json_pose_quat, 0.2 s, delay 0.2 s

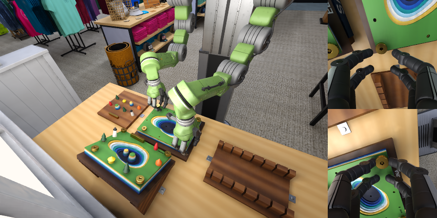R 438 -139 66, 2 7 -100, -97 25 0, 18, tips 18 -17 147, 18 17 147, -18 13 146, -18 -13 146. L 590 102 89, 1 7 -100, -98 21 0, 34, tips 19 25 146, 18 -25 146, -18 -25 147, -18 25 147. Base. Camera 873 235 622, -55 -44 -71, -54 83 -10
{"right": {"position": [0.438, -0.139, 0.066], "rotation": [0.028, -0.611, 0.791, 0.023], "gripper": 0.018, "thumb": [0.018, -0.017, 0.147], "index": [0.018, 0.017, 0.147], "middle": [-0.018, 0.013, 0.146], "ring": [-0.018, -0.013, 0.146]}, "left": {"position": [0.590, 0.102, 0.089], "rotation": [0.025, -0.627, 0.779, 0.021], "gripper": 0.034, "thumb": [0.019, 0.025, 0.146], "index": [0.018, -0.025, 0.146], "middle": [-0.018, -0.025, 0.147], "ring": [-0.018, 0.025, 0.147]}, "base": [0.000, 0.000, 0.000]}

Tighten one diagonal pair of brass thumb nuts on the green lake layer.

{"right": {"rotation": [0.028, -0.609, 0.793, 0.023], "gripper": 0.016, "thumb": [0.018, -0.016, 0.146], "index": [0.018, 0.016, 0.146], "middle": [-0.018, 0.015, 0.147], "ring": [-0.018, -0.015, 0.147]}, "left": {"index": [0.018, -0.026, 0.146], "middle": [-0.018, -0.024, 0.146], "ring": [-0.018, 0.024, 0.146]}}
